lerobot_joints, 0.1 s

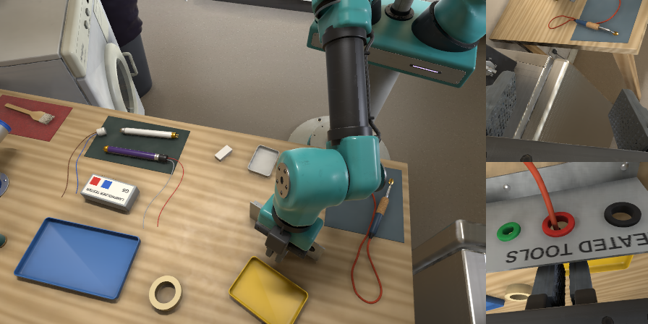R joints -14 68 60 -36 47 45, 853 -77 56, 27 -5 -96, 17 99 0, 9. L joints 25 14 126 88 39 -9, 483 302 206, 70 -55 -45, -69 -38 -62, 94. Camera 1039 -56 628, -49 -23 -84, -41 91 -1
{"right_j1.pos": -14.5, "right_j2.pos": 67.7, "right_j3.pos": 59.9, "right_j4.pos": -35.7, "right_j5.pos": 47.2, "right_j6.pos": 45.0, "right_grip.pos": 9, "left_j1.pos": 25.0, "left_j2.pos": 13.5, "left_j3.pos": 126.3, "left_j4.pos": 88.0, "left_j5.pos": 39.0, "left_j6.pos": -9.0, "left_grip.pos": 100}

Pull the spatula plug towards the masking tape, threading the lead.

{"right_j1.pos": -13.6, "right_j2.pos": 69.3, "right_j3.pos": 55.0, "right_j4.pos": -37.2, "right_j5.pos": 49.1, "right_j6.pos": 46.6, "right_grip.pos": 0, "left_j1.pos": 25.0, "left_j2.pos": 13.5, "left_j3.pos": 126.2, "left_j4.pos": 88.0, "left_j5.pos": 39.0, "left_j6.pos": -9.0, "left_grip.pos": 100}
